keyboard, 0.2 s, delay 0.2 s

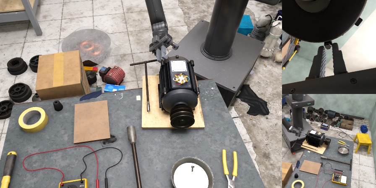R 81 710 773, -2 0 -100, 70 -72 -1, 15. Camera 871, -1 78 62, 100 1 0

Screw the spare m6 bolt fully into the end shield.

> j6
